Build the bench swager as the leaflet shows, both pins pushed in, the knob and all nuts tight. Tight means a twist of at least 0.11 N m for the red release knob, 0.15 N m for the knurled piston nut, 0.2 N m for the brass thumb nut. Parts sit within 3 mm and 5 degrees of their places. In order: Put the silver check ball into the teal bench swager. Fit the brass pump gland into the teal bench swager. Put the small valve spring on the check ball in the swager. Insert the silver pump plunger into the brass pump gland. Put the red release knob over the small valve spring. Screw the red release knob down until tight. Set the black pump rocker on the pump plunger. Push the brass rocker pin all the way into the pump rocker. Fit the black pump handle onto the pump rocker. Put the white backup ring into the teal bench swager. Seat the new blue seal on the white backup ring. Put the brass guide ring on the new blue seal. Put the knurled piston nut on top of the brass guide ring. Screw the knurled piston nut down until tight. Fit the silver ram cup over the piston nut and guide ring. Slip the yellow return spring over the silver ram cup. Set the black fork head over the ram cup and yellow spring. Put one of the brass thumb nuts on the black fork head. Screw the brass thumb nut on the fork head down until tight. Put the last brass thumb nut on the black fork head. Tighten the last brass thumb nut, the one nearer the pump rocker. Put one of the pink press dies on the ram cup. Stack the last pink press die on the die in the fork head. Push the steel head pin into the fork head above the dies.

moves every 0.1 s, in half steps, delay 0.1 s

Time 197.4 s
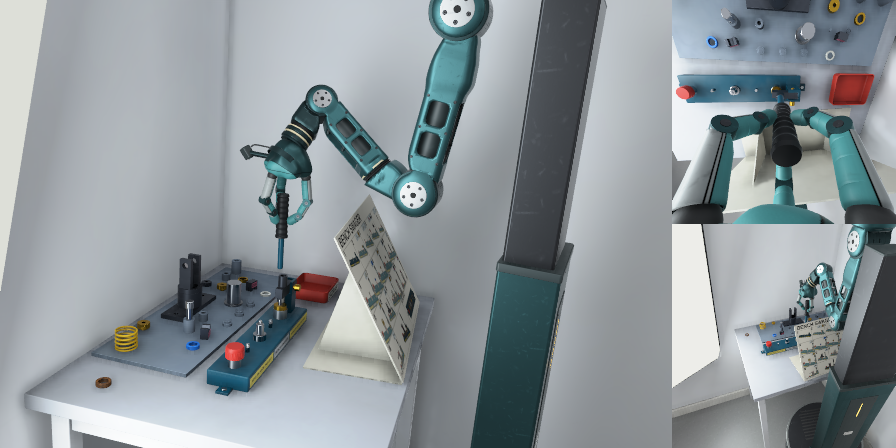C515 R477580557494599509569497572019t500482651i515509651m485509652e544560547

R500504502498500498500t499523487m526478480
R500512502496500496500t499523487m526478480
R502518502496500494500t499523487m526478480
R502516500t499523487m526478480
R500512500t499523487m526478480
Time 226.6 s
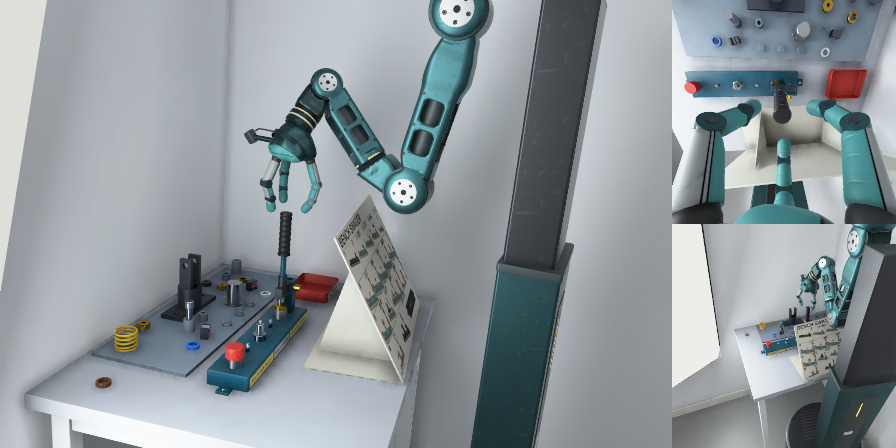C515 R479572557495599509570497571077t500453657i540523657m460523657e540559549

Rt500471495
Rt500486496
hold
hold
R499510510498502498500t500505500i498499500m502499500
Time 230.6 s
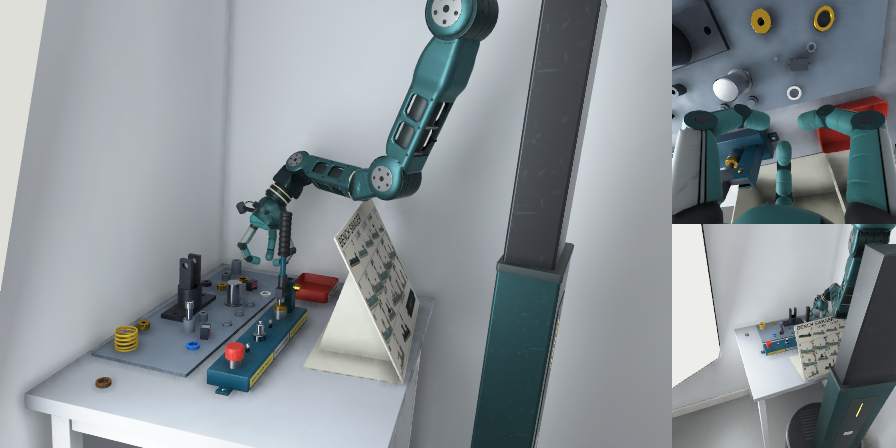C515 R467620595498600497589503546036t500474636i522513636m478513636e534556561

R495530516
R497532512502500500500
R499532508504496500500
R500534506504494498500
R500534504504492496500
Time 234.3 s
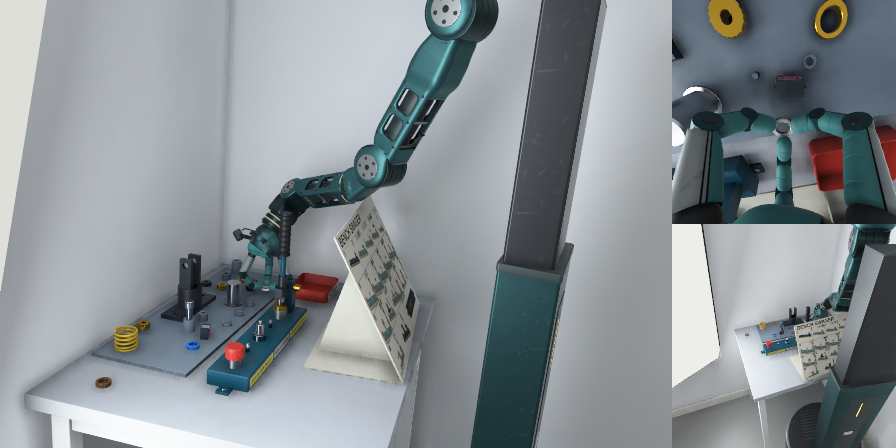C515 R466636600500600500587500550020t500481636i515509636m485509636e526551568

Rt500504498
R500500500
hold
hold
R485486491500496504500
R471472482501492510500
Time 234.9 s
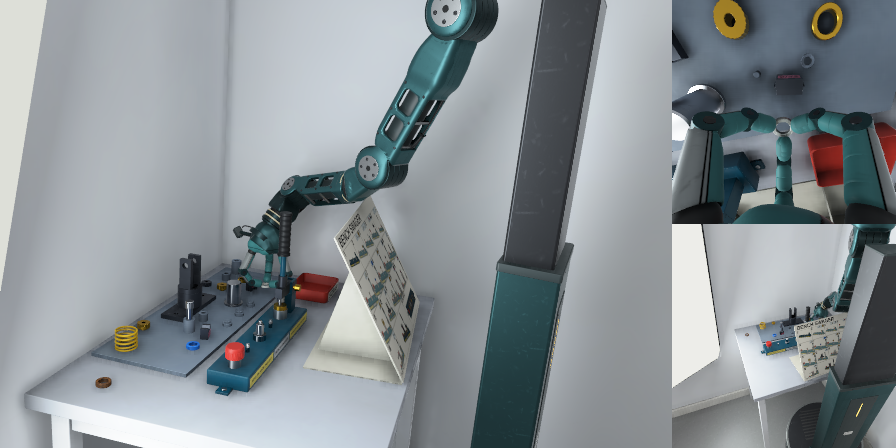C515 R466635600500600500587500550020t500481636i515509636m485509636e527552568

R454458471503488514500
R443448462505486516500
R430434451505482520500
R426426441506478522500
R421422435508478524500
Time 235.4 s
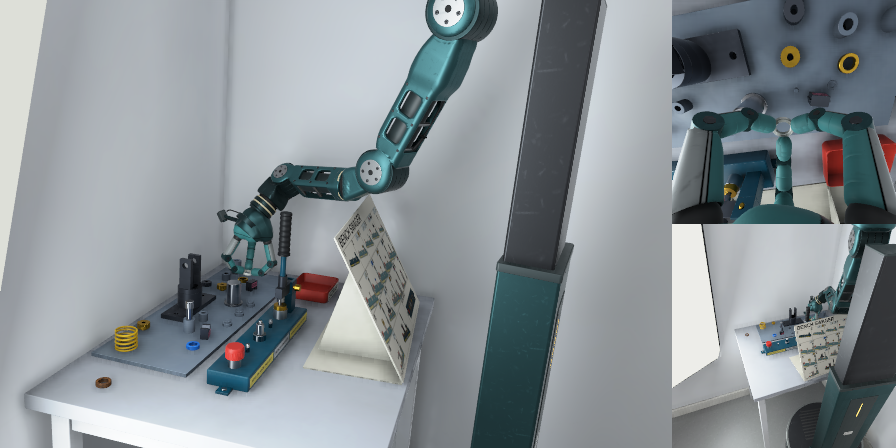C515 R454624592488599503580508559020t500481636i515509636m485509636e527553563

R421420433512478525500
R423418431512478527500
R425418431514478527500
R427420433514480525500
R429424435514480525500
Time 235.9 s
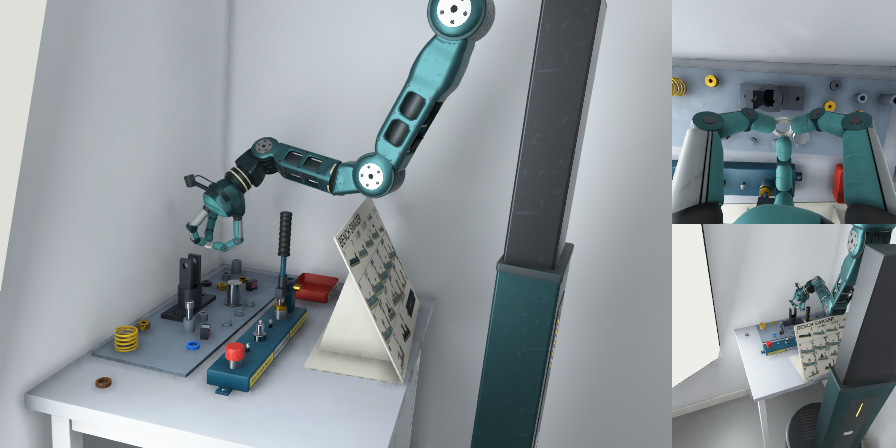C515 R433603575465593508563517575020t500481636i515509636m485509636e525554556

R438430442514482523500
R448440450513486519500i495496497m505496497
R461454461509490515500
R472466472507492512500
R485480485i495496496m505496496
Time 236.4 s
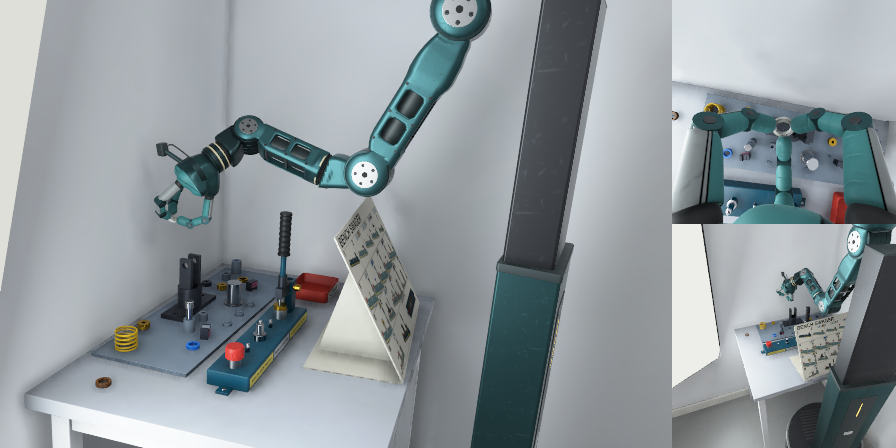C515 R418586560448584513549518585020t500481636i515509636m485509636e520552552

hold
R500500500i495496496m505496496
Ri495496496m505496496
R500502500500498500500i495496496m505496496
Ri495496496m505496496 B493500500
R500500500i495496496m505496496 B482500500
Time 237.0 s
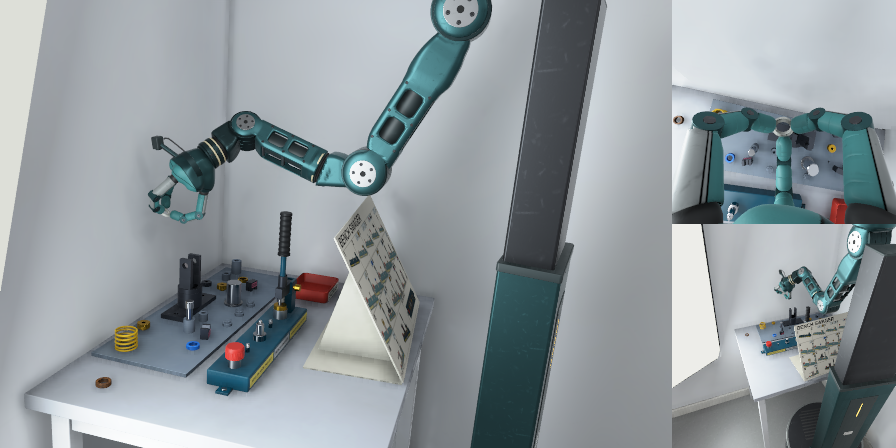C515 R416583558445583513547518587020t500481636i515509636m485509636e519552552

Ri495495496m505496496 B468500500
Ri495495496m505496496 B456500500
Ri495495496m505496496 B445500500
Ri495495496m505495496 B438500500
Ri495495496m505495496 B434500500
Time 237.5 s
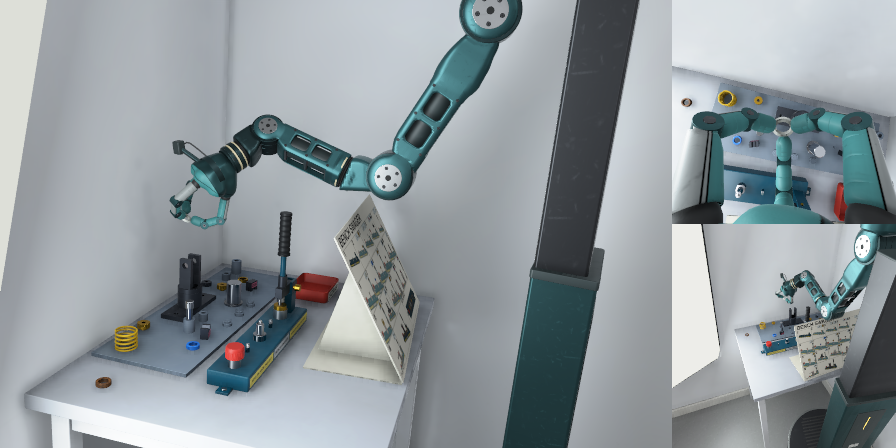C515 R431583551445583512546518587020t500481636i515509636m485509636e534552544

Ri495495496m505495496 B433500500
Ri495495496m505495496 B435500500
Ri495495496m505495496 B440500500
Ri495495496m504495496 B447500499
Ri495495496m504495496 B456500499
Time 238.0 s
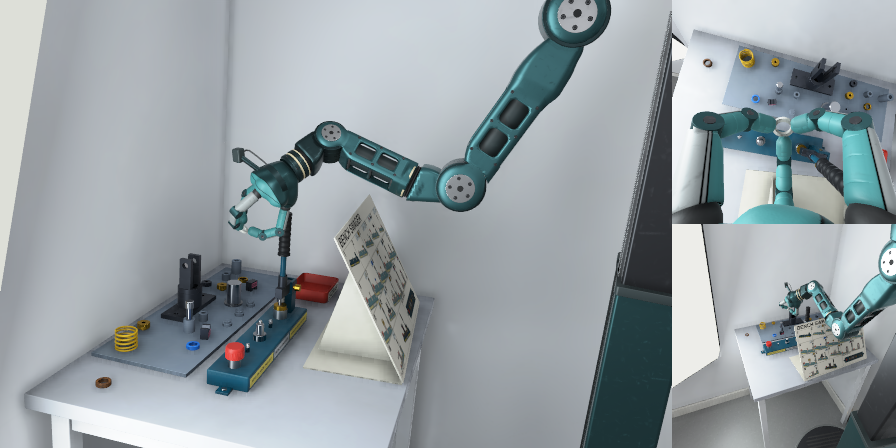C515 R462583537445583513546518587020t500481636i515509636m485509636e565552530

Ri496495496m504495496 B469500500
Ri496495496m504495496 B482500500
Ri496495497m504495497 B494500501
Ri496495497m504495497 B500500504
Ri496495497m504495497 B502500510
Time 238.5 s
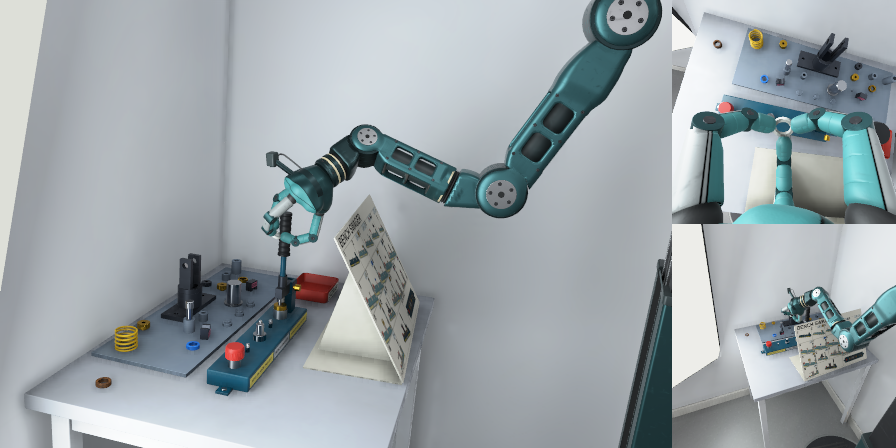C515 R476583531445582513546518587020t500481636i515509636m485509636e578552524

Ri496495496m504495496 B500500516
Ri496495496m504495496 B500500522
Ri496495497m504495497 B499500528
R502498496i496495497m504495497 B500500534
Ri496495497m504495497 B500500539
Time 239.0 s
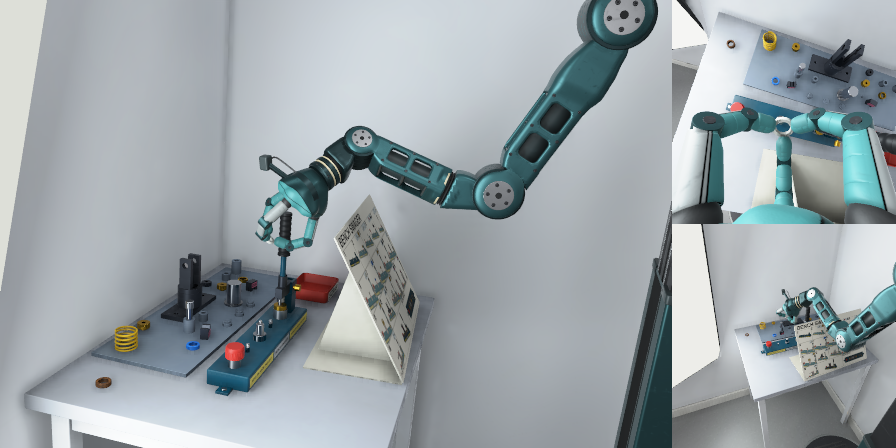C515 R474583522445583509541518590020t500481636i515509636m485509636e576552521

Ri496495497m504495497 B500500543
Ri496495497m504495497 B500500548
Ri496495496m504495496 B500500553
Ri496495496m504495496 B500500558
R502500498i496495496m504495496 B500500562
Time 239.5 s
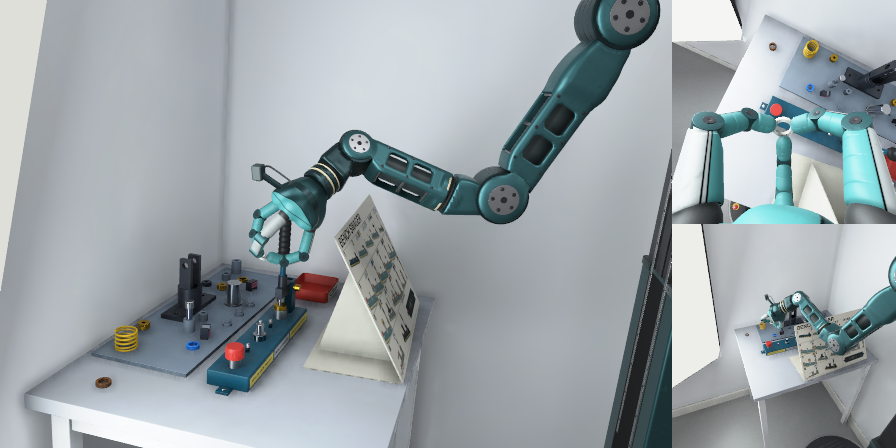C515 R473583496444583500526518595020t500481636i515509636m485509636e575552512

R500500498i496495497m504495497 B500500566
Ri496495497m504495497 B500500570
Ri496495497m504495497 B500500574
Ri496495497m504495497 B500500577
Ri496495497m504495497 B500500580
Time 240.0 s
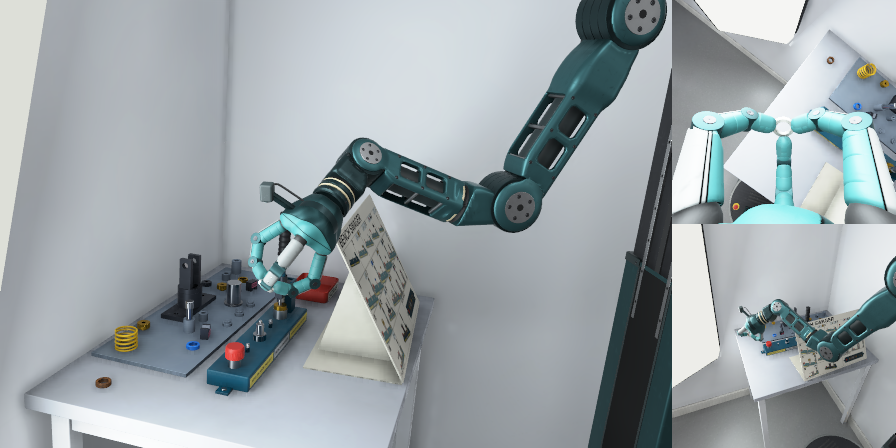C515 R480583458446583487503517598020t500481636i515509636m485509636e576552498

Ri496495497m504495497 B500500582
Rt500504497i496495496m504495496 B500500585
R501500498i496495496m504495496 B500500587
Ri496495497m504495497 B500500588
Ri496495497m504495497 B500500590
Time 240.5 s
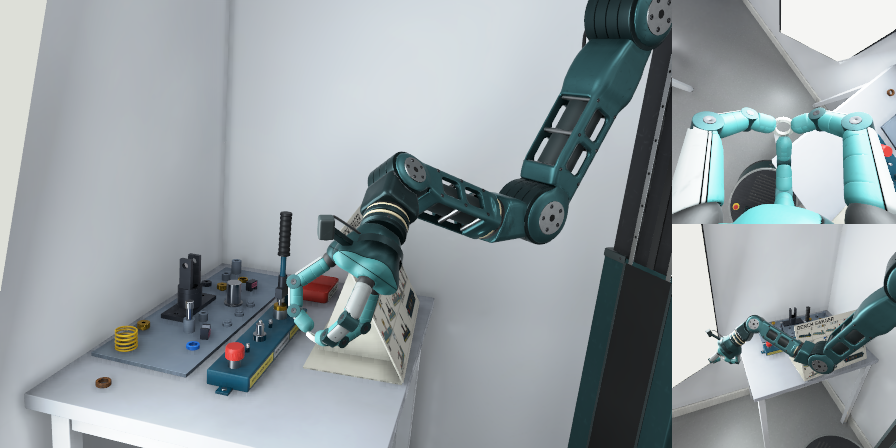C515 R502583416452583471474517595020t500481636i515509636m485509636e581552482

Ri496495497m504495497 B500500591
Ri496495497m504495497 B500500591
Ri496495497m504495497 B500500592
Ri496495497m504495497 B500500591
Ri496495497m504495497 B500500591
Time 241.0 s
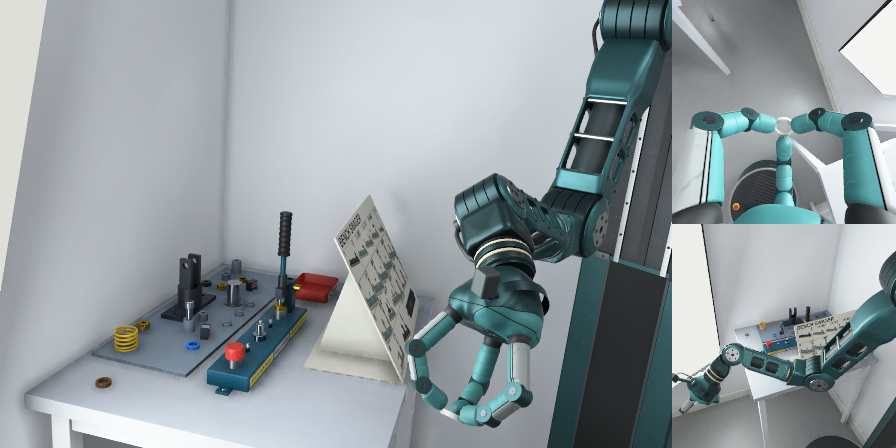C515 R538583379463583457445517581020t500481636i515509636m485509636e591552467

Ri496495497m504495497 B500500589
Ri496495497m504495497 B500500588
Ri496495497m504495497 B500500587
Ri496495497m504495497 B500500585
Ri496495497m504495497 B500500582
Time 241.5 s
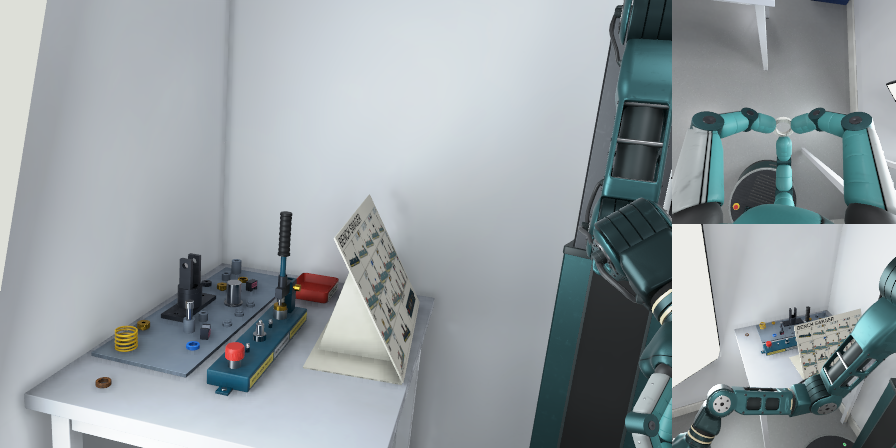C515 R583583356479583448422517560020t500481636i515509636m485509636e606552456

Ri496495497m504495497 B500500580
Ri496495497m504495497 B500500576
R498500500i496495496m503495497 B500500572
Ri496495496m503495497 B500500569
Ri496495496m503495497 B500500565
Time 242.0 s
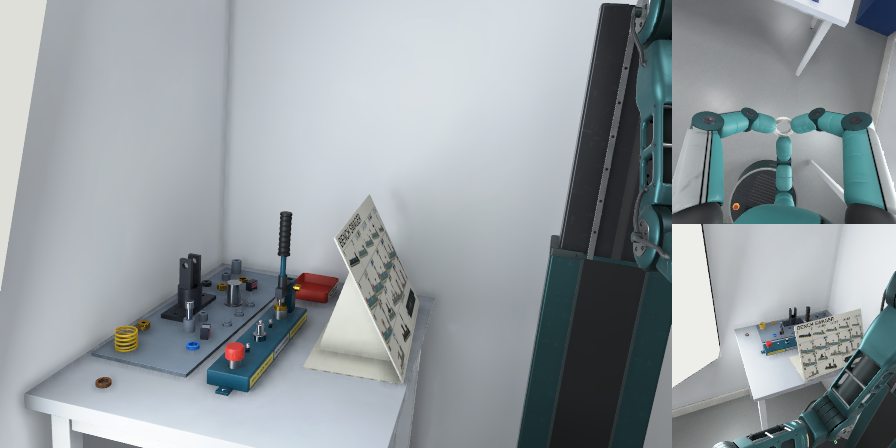C515 R628583348494583444408517536020t500481636i515509636m485509636e621552451

Ri496495497m504495497 B500500561
Ri496495497m504495497 B500500556
Ri496495497m504495497 B500500552
R498500501i496495497m503495497 B500500547
Ri496495497m503495497 B500500541
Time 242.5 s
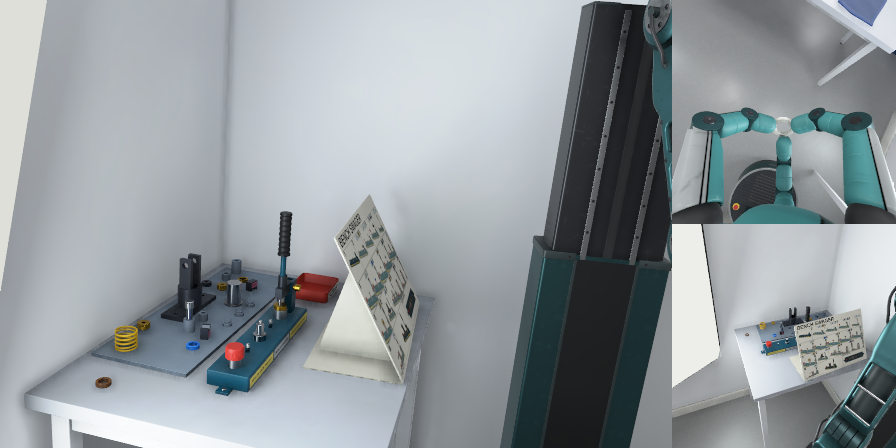C515 R662583351506583444403517515020t500481636i515509636m485509636e634552450

Ri496495497m503495497 B500500536
Ri496495497m503495497 B500500531
Ri496495497m503495497 B500500526
R498500499i496494497m503495497 B500500520
Ri496494497m503495497 B500500514
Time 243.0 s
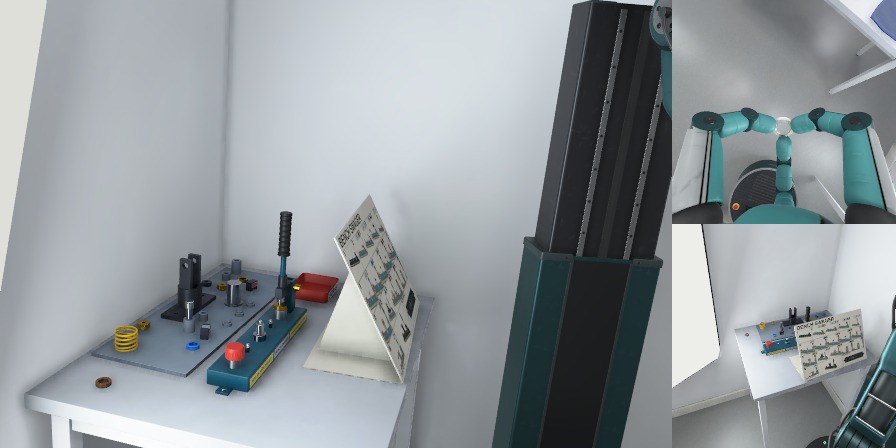C515 R681583356513583445402517503020t500481636i515509636m485509636e641552451

Ri496494497m503495497 B500500508
R498498499i497494496m503495496
Ri497494496m503495497 B502500495
Ri497494496m503495497 B505500486
Ri497494496m503495497 B509500476
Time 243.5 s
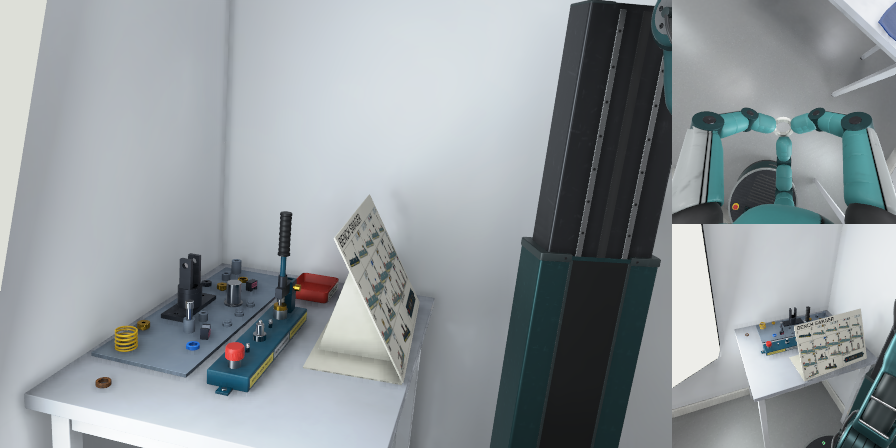C515 R684583357515583446402517500020t500481636i515509636m485509636e642552451

R497502497i497494497m503495497 B512500467
Ri497494497m503495497 B515499458
R497502497500502500500i497494497m503495497 B517499450
Ri497494497m503495497 B520499444
Ri497494497m503495497 B523499439
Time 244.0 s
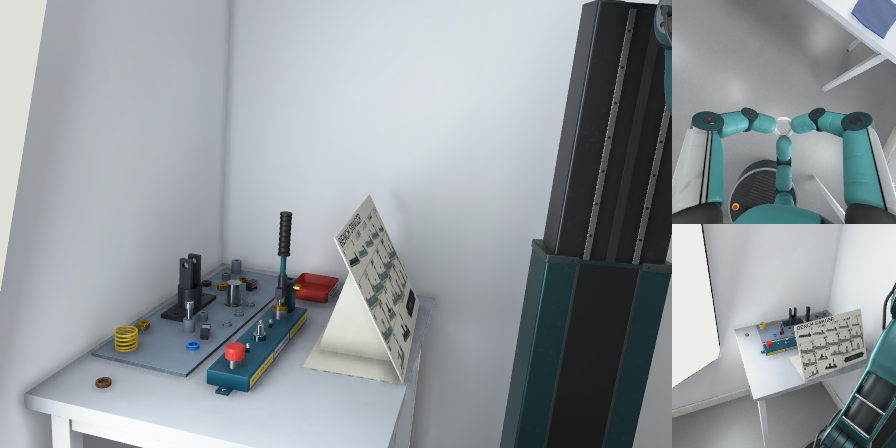C515 R665583345507583444402517513020t500481635i515509636m485509636e635552444

R498500500i497494497m503495497 B525498432
Ri497494497m503495497 B527498426
Ri497494497m503494497 B528498422
Ri497494497m503494497 B530498420
Ri497494497m503494497 B531498416
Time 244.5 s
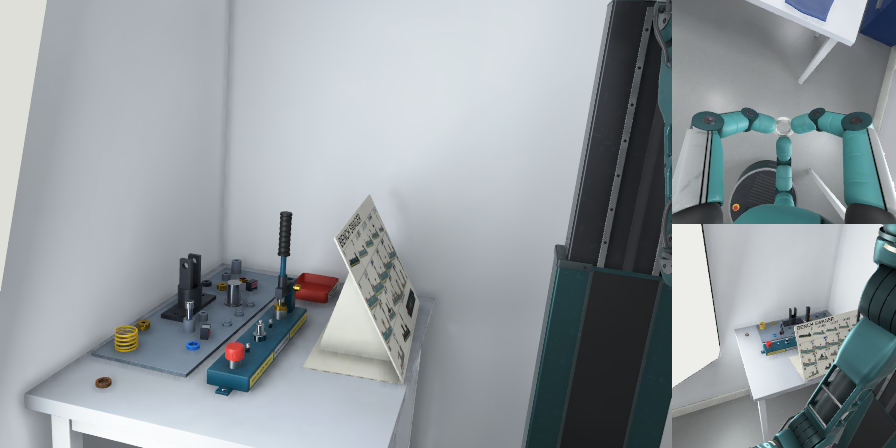C515 R623583329493583444409517537020t500481635i515509636m485509636e618552432

Ri497494497m503494497 B532497414
Rt500505498i497494497m503494497 B531497413
Ri497494497m503494497 B531497414
Ri497494497m503494497 B531497417
Ri497494497m503494497 B531497418
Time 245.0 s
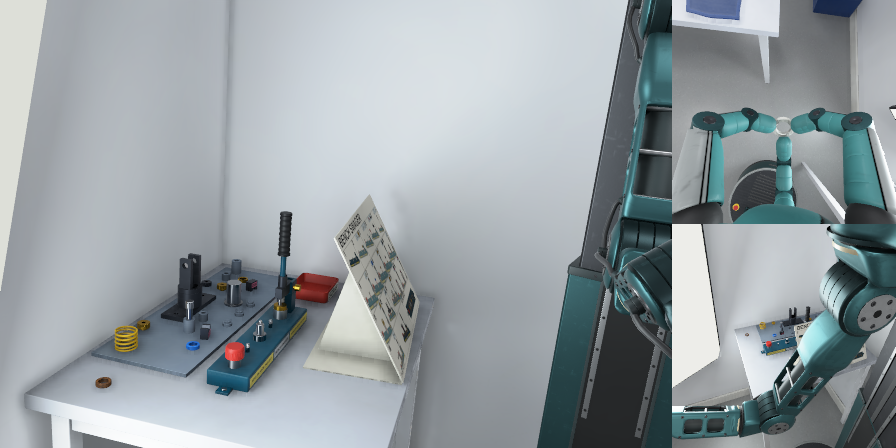C515 R567583324476583449424517563020t500481636i515509636m485509636e594552424

Ri497494497m503494497 B529497421
Ri497494497m503494497 B527498426
Ri497494497m503494497 B526498431
Ri497494497m503494497 B524498436
Rt500505497i497494497m503494497 B521498441
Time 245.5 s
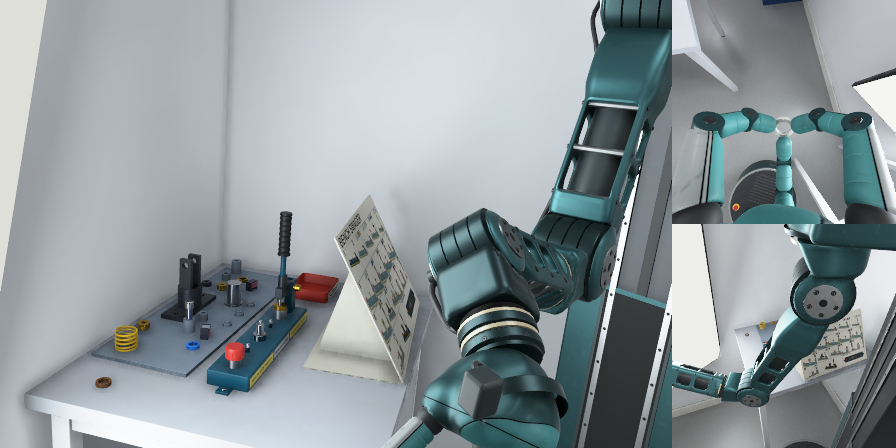C515 R517583334463583457445517582020t500481636i515509636m485509636e571552423

Ri497494497m503494497 B518498449
Ri497494497m503494497 B516499456
R503498500i497494497m503494497 B513499464
Ri497494497m503494497 B510499472
R504498499i497494497m503494497 B507499480
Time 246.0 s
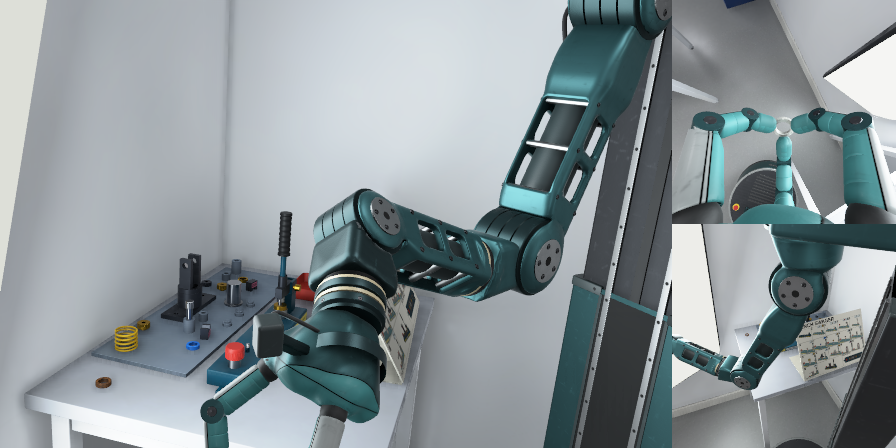C515 R488583348456583465460518590020t500481636i515509636m485509636e557552425

Ri497494497m503494497 B504499490
R504500499i497494497m503494497
Ri497494497m503494498
Ri497494497m503494498
Ri497494497m503494497
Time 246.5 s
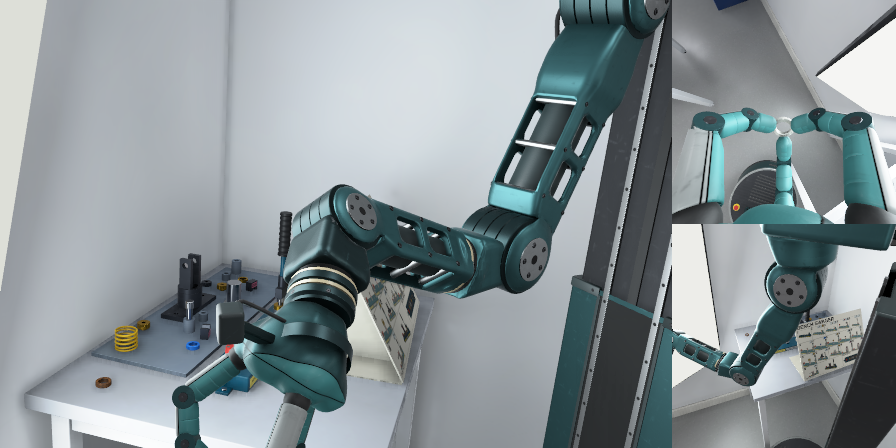C515 R483583351455583466463517591020t500481636i515509636m485509636e554552426

Ri497494497m503494497
Ri497494497m503494497
Ri497494497m503494497
Ri497494497m503494497
Ri497494497m503494496
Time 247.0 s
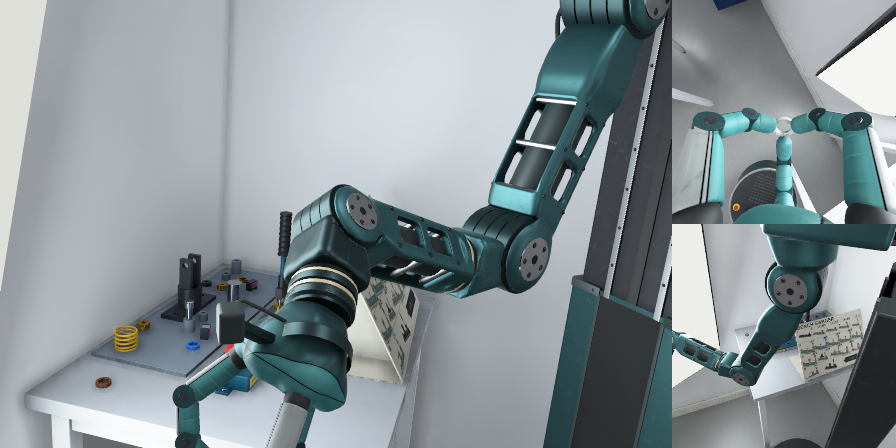C515 R483583351455583466464517591020t500481636i515509636m484509636e554552426

Ri497494497m503494496
Ri497494497m503494496 E498500
Ri497494497m503494497 E485498
Ri497494497m503494497 E460495
Ri497494497m503494497 E428490
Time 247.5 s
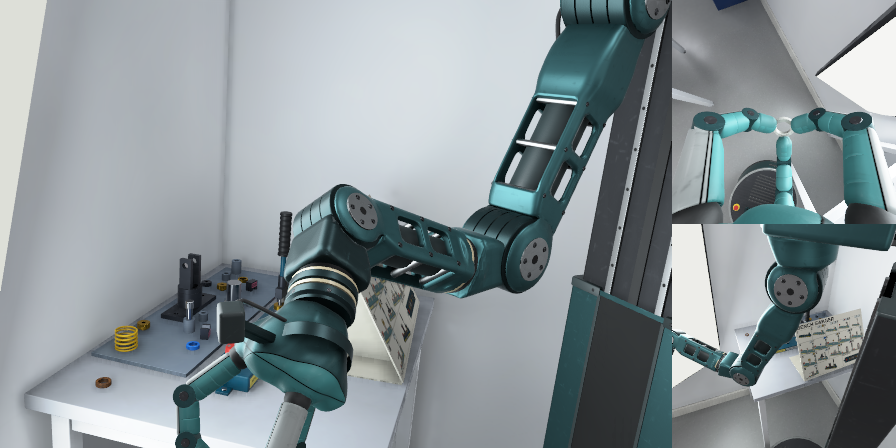C515 R483583351455583466464517591020t500481636i515509636m484509636e554552426

Ri497494497m503494497 E396485
Ri497494497m503494497 E369481
Ri497494497m503494496 E349478
Ri497494497m503494496 E338476
Ri497494497m503494496 E335476
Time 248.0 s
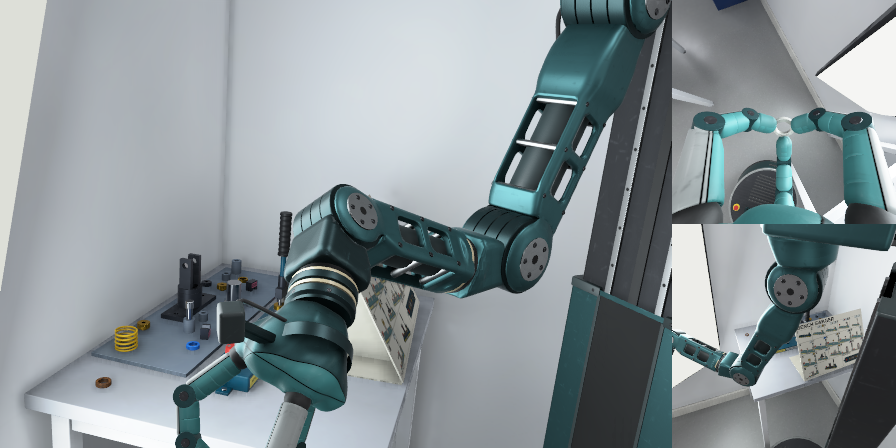C515 R483583351455583466464517591020t500481636i515509636m484509636e554552426

Ri497494497m503494497 E341477
Ri497495497m503494497 E356479
Ri497495497m503494497 E380482
Ri497495497m503494497 E410487
Ri497495497m503494496 E445492
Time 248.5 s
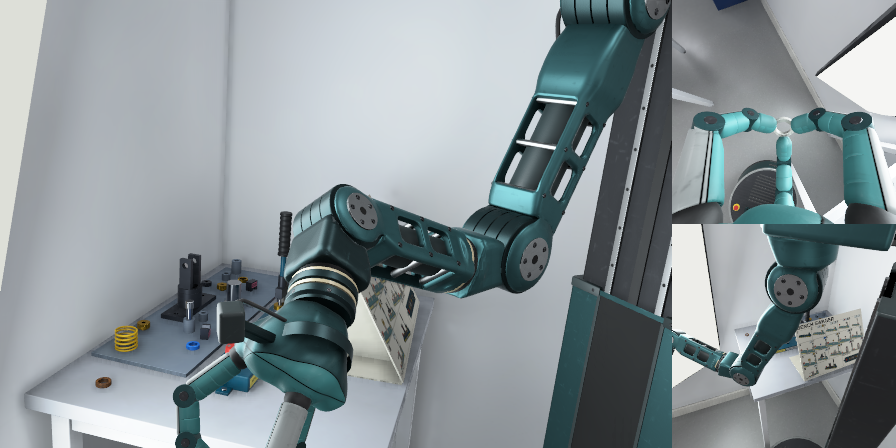C515 R483583351455583466464517591020t500481636i515509636m484509636e554552426

Ri497495497m503494496
Ri497495497m503494496
Rt500505496i497495497m503494497
Ri497495497m503494497
Rt500504497i497495497m503494497
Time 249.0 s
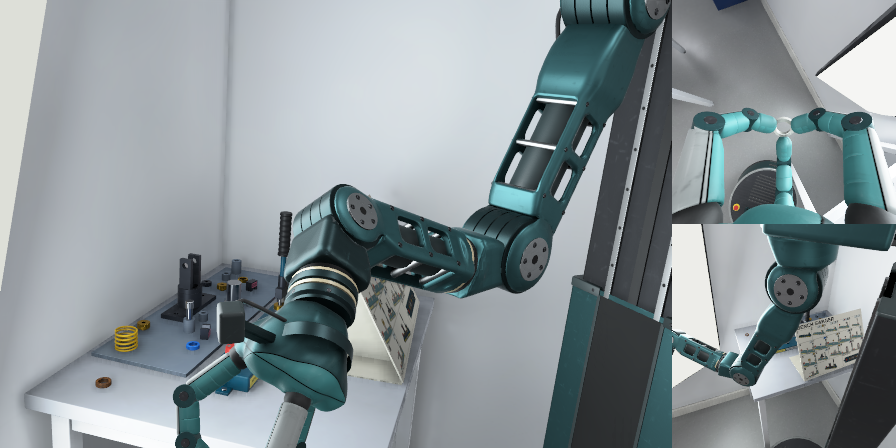C515 R483583351455583466464517591020t500482636i515509636m484509636e554552426

Ri497495497m503494497
R500498503i497495497m503494497
R499488511504494505500i497495497m503494497
R496478525508488509500i497495497m503494497
R491478548516480515500i497495497m503494497
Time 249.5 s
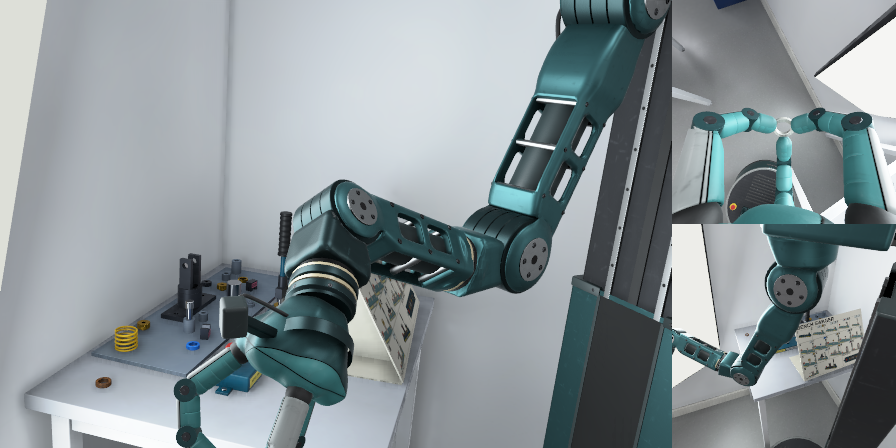C515 R483582353454582466461515591020t500481636i515509636m484509636e554552426

R490484570523470523500i497495497m503494497
R487490591529462530500i497495497m503494497
R485494604533456535500i497495497m503494497
R484498612539454538500i497495497m503494497
R483498616540454539500i497495497m503494497
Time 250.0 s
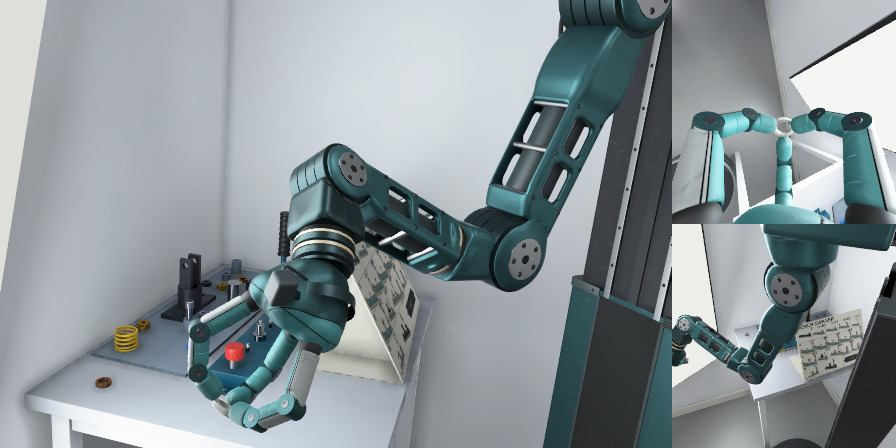C515 R479578374444577469435483574020t500481636i515509636m484509636e555554433

R481498618540454539500i497495497m503494497
R481498618543454540500i497495497m503494497
R482498619543454540500i497495497m503494497
R482498622543456540500i497495497m503494497
R483496624543456540500i497495497m503494497
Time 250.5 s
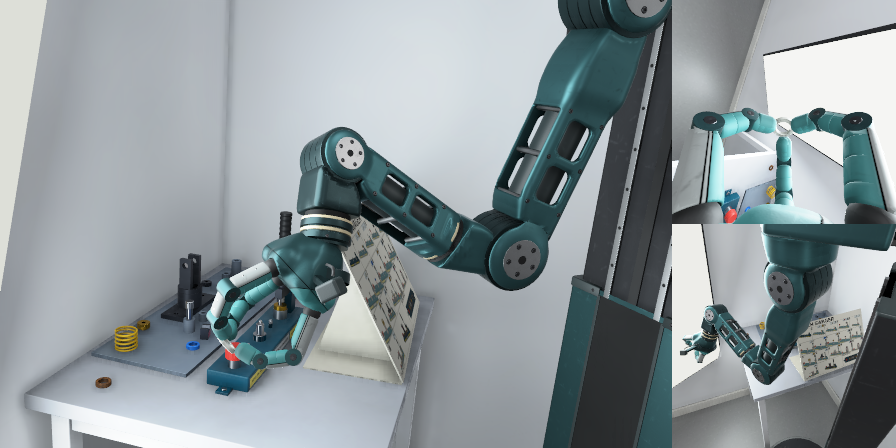C515 R474577404431565468427438530020t500481636i515509636m484509636e559556442

R483494626544454538500i497495497m503494497
R482492628547452533500i497494497m503494497
R482490628548452527500i497494497m503494497
R483484629550452520500i497494497m503494497
R483480632553452515500i497494497m503494497
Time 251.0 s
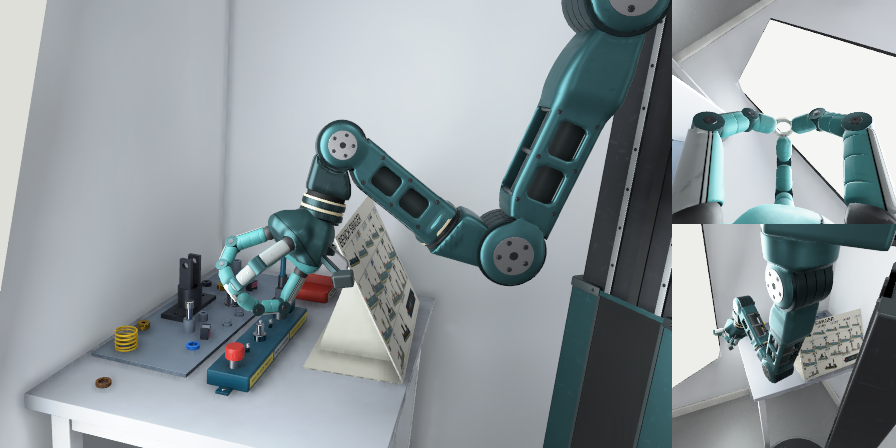C515 R470575436428558461448419474020t500481636i515509636m484509636e562557449

R484476634555452508500i497494497m503494497
R486472632554454501500i497494497m503494497
R487468631553456494500i497494497m503494497
R489462630552460486500i497494497m503494497
R490456628551462479500i497494497m503494497
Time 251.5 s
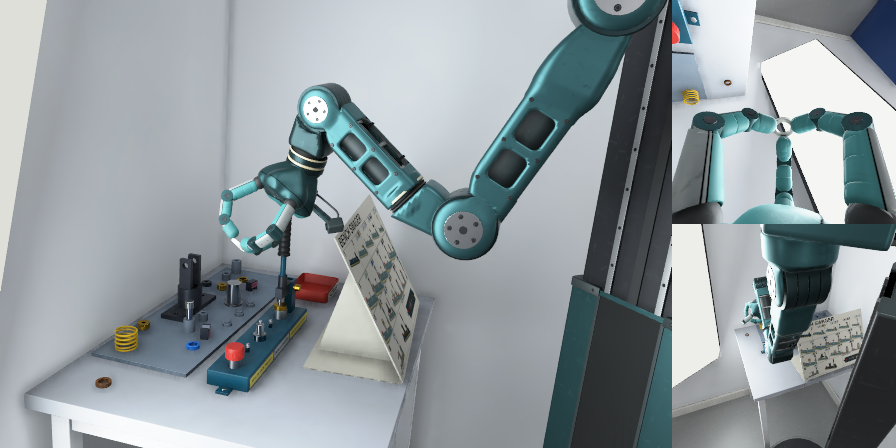C515 R468569470444574464472442424020t500481636i515509636m484509636e550553459

R493452626548466473500i497494497m503494497
R498446622543470467500i497494497m503494497
R501442619539474460500i497494497m503494497
R504438616535478458500i497494497m503494497
R505438612532478458500i497494497m503494497
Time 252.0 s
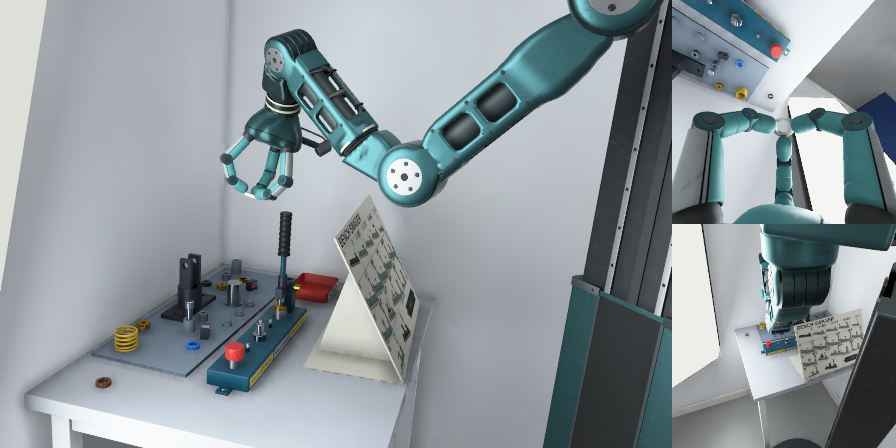C515 R468556502476596484487480403020t500481636i515509636m484509636e531538471

R506442598528480462500i497494497m503494497
R506450583525482468500i497494497m503494497
R506462564519486476500i497494497m503494497
R504472547514488482500i497494497m503494497
R502484527508494491500i497494497m503494497
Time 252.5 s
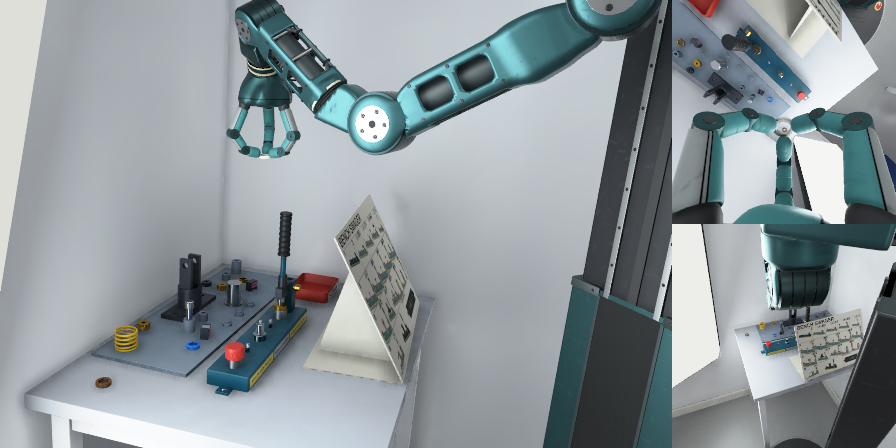C515 R471544524506600502500502400020t500481636i515509636m484509636e519521480

R501494510i497494497m503494497
R501500502502500499500i497494497m503494497
Ri497494497m503494497
Ri497494497m503494497
R499504498i497494497m503494497
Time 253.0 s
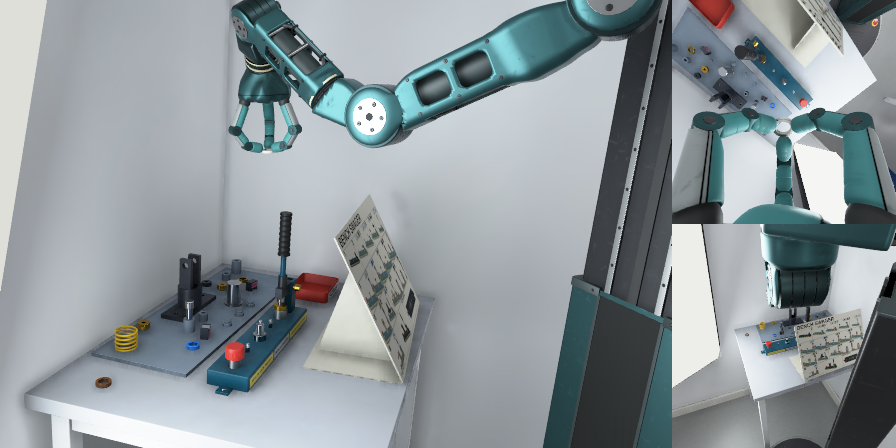C515 R471543527509599505502505400020t500481636i515509636m484509636e518519481

R499510498t500505497i497494497m503494497e500510500
R500518500i497494497m503494497e500520500
R500526500i497494497m503494497e498528501
R500532500t500504497i497494497m503494497e500534500
R500542500i497494497m503494497e500542500
